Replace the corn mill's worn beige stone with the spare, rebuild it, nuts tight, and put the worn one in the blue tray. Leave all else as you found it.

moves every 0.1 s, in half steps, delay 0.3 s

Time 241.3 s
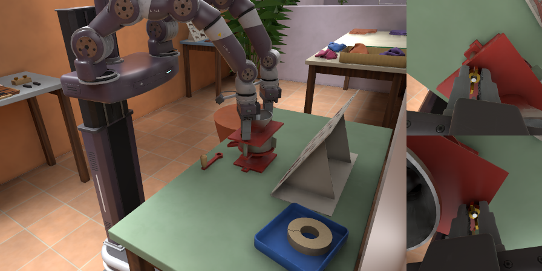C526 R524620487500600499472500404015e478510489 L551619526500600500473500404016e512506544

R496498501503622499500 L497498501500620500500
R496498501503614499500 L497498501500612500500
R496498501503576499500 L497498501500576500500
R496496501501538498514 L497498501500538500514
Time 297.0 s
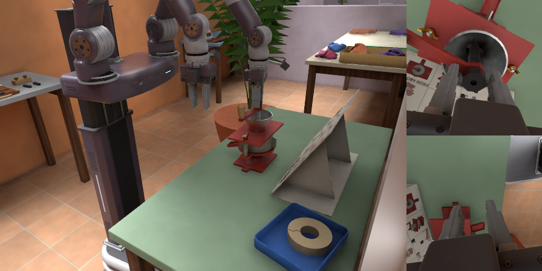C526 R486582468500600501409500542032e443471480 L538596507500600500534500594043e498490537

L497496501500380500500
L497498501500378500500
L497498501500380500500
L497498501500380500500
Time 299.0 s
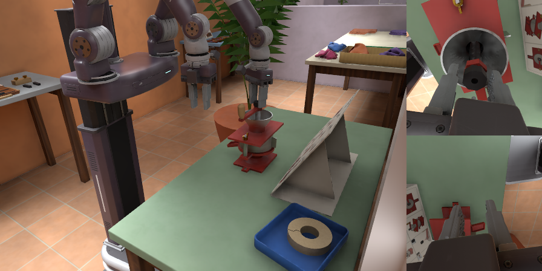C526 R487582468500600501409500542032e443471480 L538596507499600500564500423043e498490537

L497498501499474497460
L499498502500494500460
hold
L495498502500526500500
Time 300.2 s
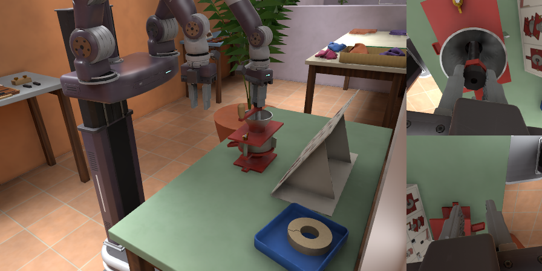C526 R486582468500600501409500542032e443471480 L538596507499600499526499404029e498490537

L497498501501616498500
L497498501501614498500
L496498501501616498500
L496498501501616498500
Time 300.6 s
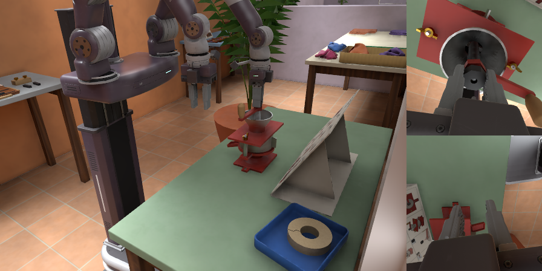C526 R487582468500600501409500542032e443471480 L538596507499600500444499417029e498491537

L496498501499616497500
L496498501499616497500
L496498501499614497500
L496498501499616497500
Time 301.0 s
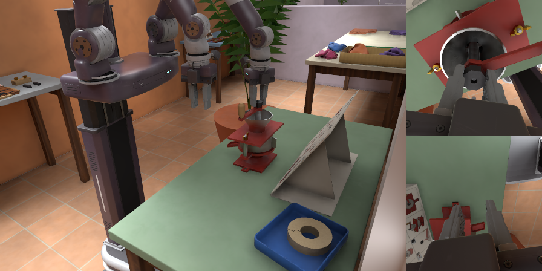C526 R487582468500600501409500542032e443471480 L538596507499600501401499490029e498491537

L496498501499616497500
L494498500498614499500
L494498500498616499500
L494498500498616499500
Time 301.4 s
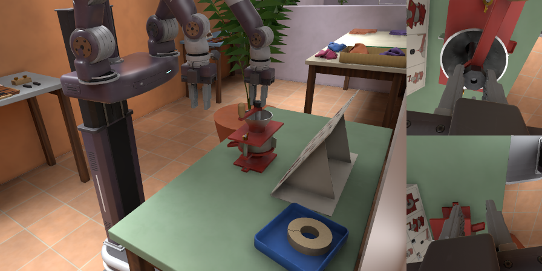C526 R487582468500600501409500542032e443471480 L539596507500600501434499575029e498491536

L494498500498616499500
L494498500498590499500
L493498502497544501500
hold
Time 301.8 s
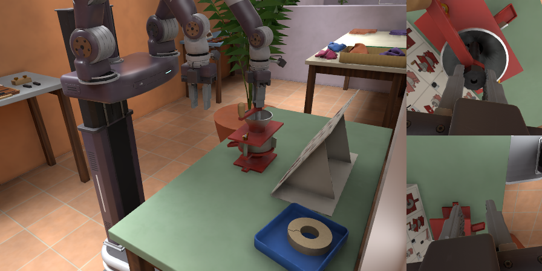C526 R487582468500600501409500542032e443471480 L539596507501600501515499599029e498490536

hold
hold
L493498502497500501514
hold
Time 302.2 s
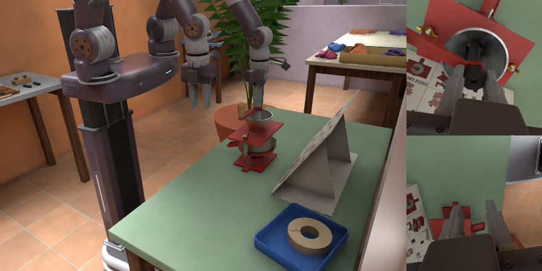C526 R487582468500600501409500542032e443471480 L539596507501600501534499594029e498490536

hold
L500498500
L503498499500472500500
L500498500500424500500
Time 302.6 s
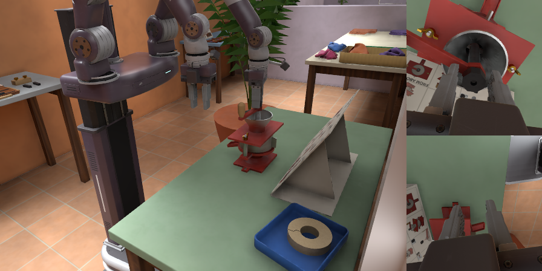C526 R486582468500600501409500542032e443471480 L538596507500600500534500594043e498490537

L497498501500392500500
L497498503500380500500
L497498501500378500500
L497498501500380500500
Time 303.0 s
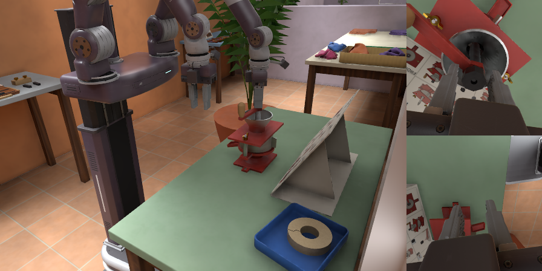C526 R487582468500600501409500542032e443471480 L538596507500600500476500597043e498490537

L497498501500380500500
L497498501500380500500
L497498501500380500500
L497498501500380500500
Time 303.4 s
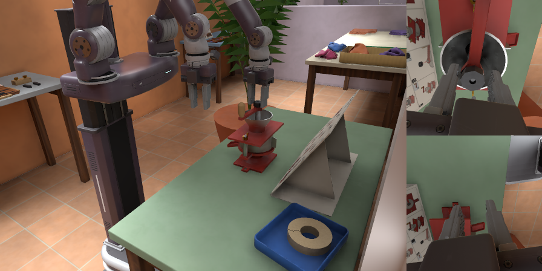C526 R486582468500600501409500542032e443471480 L538596507500600500414500551043e498490537

L497498501500382500500
L498500499500380500500
L500500500500380500500
L499498502500380500500
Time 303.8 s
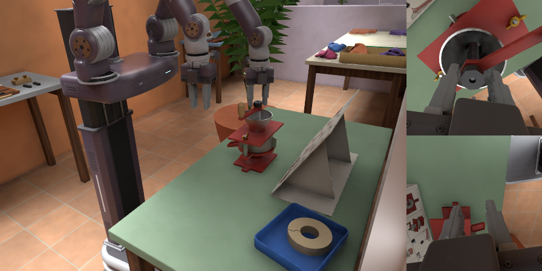C526 R486582468500600501409500542032e443471480 L538596507500600500406500465043e498490537

L497498501500382500500
L497498501498380499500
L497498501498382499500
L497498501500380500500
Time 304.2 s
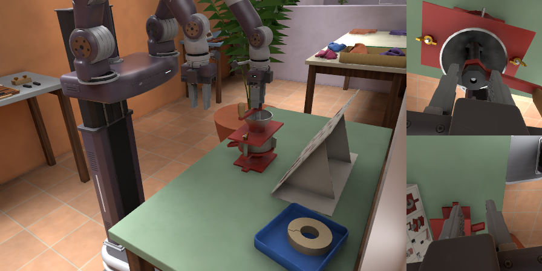C526 R486582468500600501409500542032e443471480 L538596507500600501480500402043e498491536

L498498499500378500500
L500498500498380499500
L499498502498394499500
L497498501500416500500
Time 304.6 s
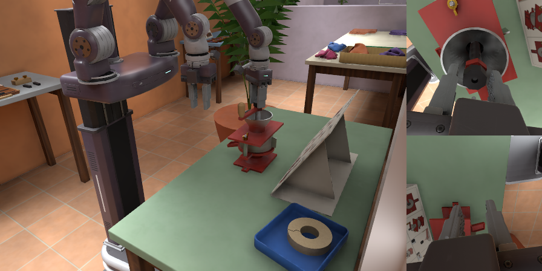C526 R486582468500600501409500542032e443471480 L538596507500600500564500423043e498491536

L497498501500448500460
L497498501500476500460
L497498501500496500470
hold
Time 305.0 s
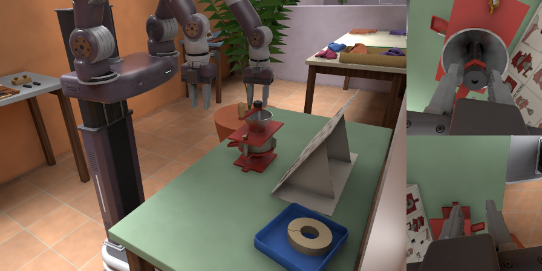C526 R487582468500600501409500542032e443471480 L538596507500600500594500467029e498490537

L495498502500526500500
L495498502500572500500
L495498502500606500500
L497498503500616500500
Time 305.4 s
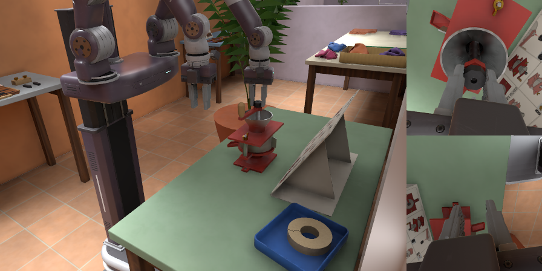C526 R487582468500600501409500542032e443471480 L538596507500600500592500461029e498490537

L497498503500616500500
L497498501500618500500
L497498501500618500500
L497498501500618500500
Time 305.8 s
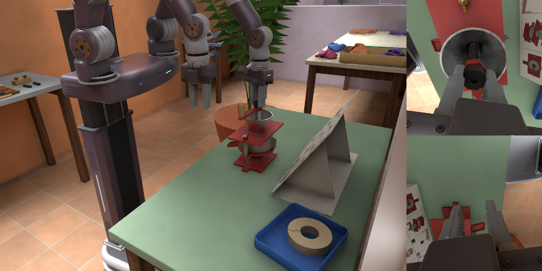C526 R486582468500600501409500542032e443471480 L538596507500600499526500403029e498490537

L497498501500616500500
L497498501501614498500
L497498501501614498500
L496498501501616498500
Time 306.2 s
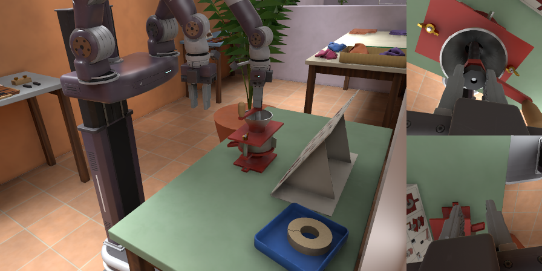C526 R487582468500600501409500542032e443471480 L538596507499600500451499413029e498491537

L496498501501614498500
L496498501501614498500
L496498501501616498500
L496498501501616498500
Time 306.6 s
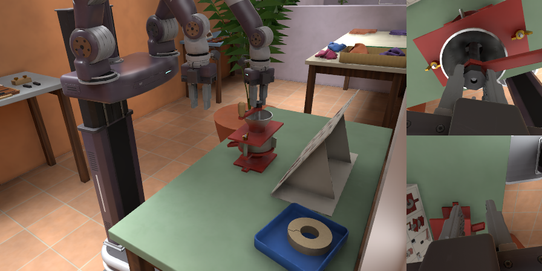C526 R487582468500600501409500542032e443471480 L538596507499600500402499480029e498491537

L496498501499614497500
L496498501498618499500
L494498500498618499500
L494498500498618499500
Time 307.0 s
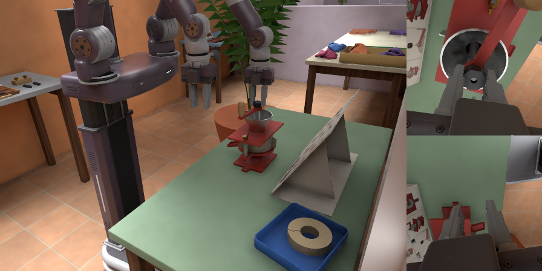C526 R487582468500600501409500542032e443471480 L539596507500600501420499560029e498491537

L494498500498594499500
L494498500498552499500
hold
hold
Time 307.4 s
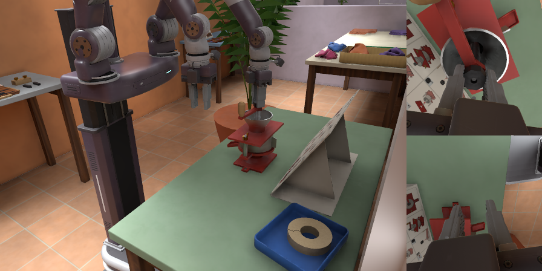C526 R487582468500600501409500542032e443471480 L539596507500600501484499599029e498491536

L494498500500510500514
hold
L496498501
hold
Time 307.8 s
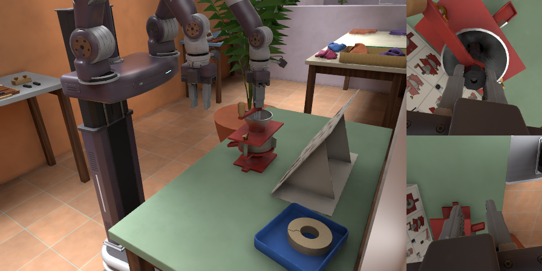C526 R487582468500600501409500542032e443471480 L538596507500600501491499600043e498490536

L501496503
L499478502
L499456504
L500442523
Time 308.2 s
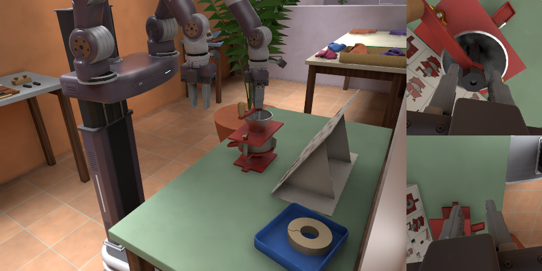C526 R487582468500600501409500542032e443471480 L538596507500600500493500600043e498490537

L502438548
L505452574
L509468593
L509478603
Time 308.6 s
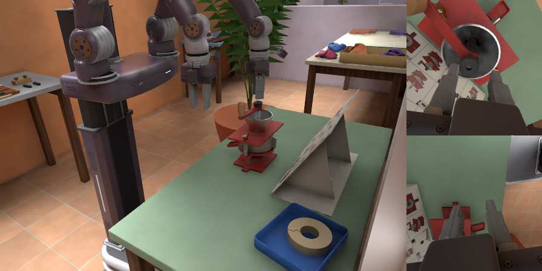C526 R486582468500600501409500542032e443471480 L539584514501600500493500600043e494483542

L507480603
L507480603
L507480596
L505484580
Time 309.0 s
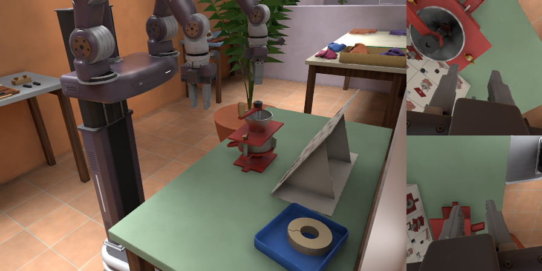C526 R487582468500600501409500542032e443471480 L540580533500600499493501600043e493476554

L502488558
L501494532
hold
hold
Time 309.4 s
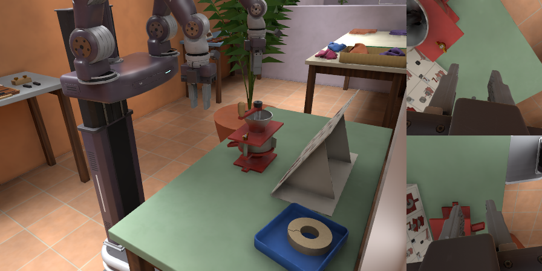C526 R486582468500600501409500542032e443471480 L542577549500600499493501600043e491473562

hold
hold
hold
hold
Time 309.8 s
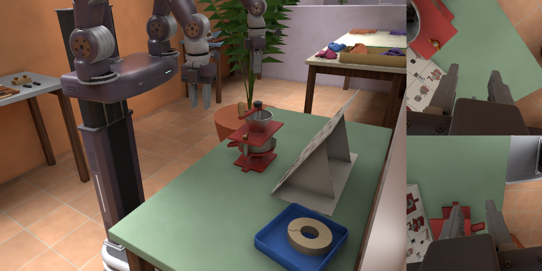C526 R487582468500600501409500542032e443471480 L542576551500600500493500600043e491473563

hold
hold
hold
hold
